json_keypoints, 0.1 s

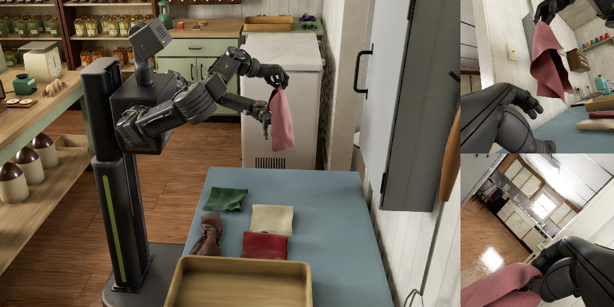R 533 -5 1150, 45 13 -88, 85 25 47, 0, tips 14 36 102, 20 48 104, 5 47 104, -9 36 47, -18 35 43. L 493 151 895, 5 -83 -55, -59 42 -69, 40, tips 13 -13 105, 20 -65 105, 5 -66 106, -8 -34 56, -18 -33 50. Base. Camera 561 -1469 1675, -13 87 -47, 99 13 -3
{"right": {"points": [478.7, -20.1, 1255.7, 524.2, -7.1, 1144.9, 541.2, -2.1, 1154.3], "thumb": [13.7, 35.8, 102.3], "index": [19.7, 47.9, 104.4], "middle": [5.5, 46.5, 103.8], "ring": [-8.5, 35.7, 47.1], "little": [-18.2, 34.8, 42.7]}, "left": {"points": [487.2, 251.1, 961.3, 475.1, 163.5, 874.8, 510.3, 138.3, 916.1], "thumb": [12.7, -13.0, 104.6], "index": [19.7, -65.3, 105.3], "middle": [5.1, -65.7, 105.5], "ring": [-8.1, -33.6, 55.6], "little": [-18.0, -33.0, 50.2]}, "base": [0.0, 0.0, 0.000]}

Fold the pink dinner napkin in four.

{"right": {"points": [479.8, -11.2, 1270.1, 525.1, 1.9, 1159.3, 542.6, 6.9, 1168.9], "thumb": [13.7, 38.5, 101.4], "index": [19.2, 46.6, 104.2], "middle": [5.4, 45.7, 103.5], "ring": [-9.0, 35.2, 47.5], "little": [-17.9, 34.8, 42.6]}, "left": {"points": [494.9, 258.8, 944.8, 475.1, 156.6, 878.3, 515.0, 140.0, 917.8], "thumb": [12.6, -14.1, 104.6], "middle": [5.1, -64.7, 105.5], "little": [-17.0, -32.9, 50.1]}, "base": [0.1, 0.0, 0.000]}
